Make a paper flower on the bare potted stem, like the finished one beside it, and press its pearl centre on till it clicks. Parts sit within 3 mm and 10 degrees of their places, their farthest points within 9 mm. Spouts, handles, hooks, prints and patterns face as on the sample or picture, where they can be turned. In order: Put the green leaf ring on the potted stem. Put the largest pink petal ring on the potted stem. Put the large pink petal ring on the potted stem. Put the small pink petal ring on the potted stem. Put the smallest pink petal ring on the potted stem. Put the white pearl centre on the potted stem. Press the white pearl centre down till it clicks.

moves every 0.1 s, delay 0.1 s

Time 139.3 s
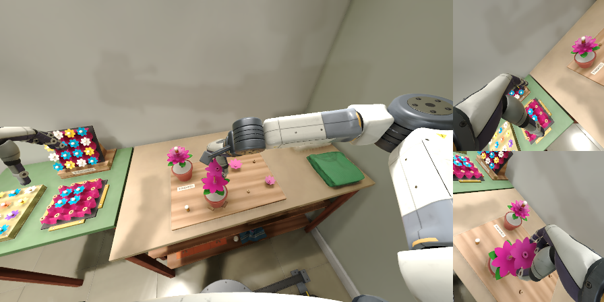C545 R492606331496600497440500580042t515506624i515583625m506543571r490540564l479539558e593547311 L380579314500600500502500400096t515512623i521394624m504394625r487393622l472396602e365537209 E499545

R495509495e493503503
Re498503501
R501503500
hold
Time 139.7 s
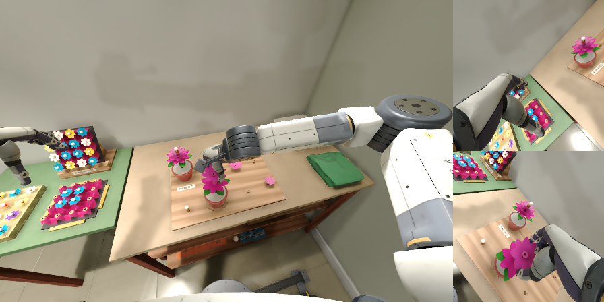C545 R490609328496600497440500580042t515506624i515583625m506543571r490540564l479539558e590548312 L380579314500600500502500400096t515512623i521394624m504394625r487393622l472396602e365537209 E499545

R500500500
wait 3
R500502500
R500504500
R500506500
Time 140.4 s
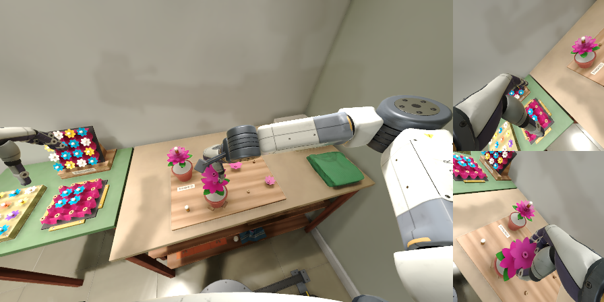C545 R490609328496600497440500580042t515506624i515583625m506543571r490540564l479539558e590548312 L380579314500600500502500400096t515512623i521394624m504394625r487393622l472396602e365537209 E499545

R500506500
R500507500
R500508500
R500513500
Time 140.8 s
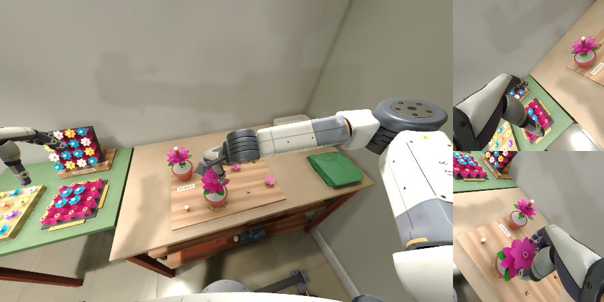C545 R490612328496600497440500580042t515506624i515583625m506543571r490540564l479539558e590551313 L380579314500600500502500400096t515512623i521394624m504394625r487393622l472396602e365537209 E499545

R500517500
R500517500
R500512500i500499500
Rt500501500
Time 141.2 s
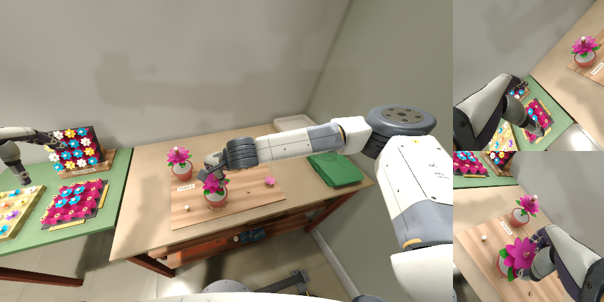C545 R490618328496600497440500580042t515506624i515584625m506543571r490540564l479539558e589554313 L380579314500600500502500400096t515512623i521394624m504394625r487393622l472396602e365537209 E499545

Rt500499500i500501500
Rt500496500i500503500
Rt500494500i500506500
Rt500494500i500508500m500500501r500500501l500500501
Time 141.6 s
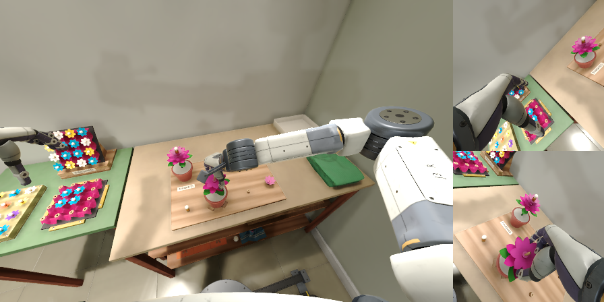C545 R490619328496600497440500580047t515503624i515586625m506543571r490540564l479539558e589555313 L380579314500600500502500400096t515512623i521394624m504394625r487393622l472396602e365537209 E499545

Rt500498500i500505500m500500502
Rm500500502r500500502l500500501
Rm500500502l500500501
Rt500501500
R500496500t500497500i500504500
R500490500
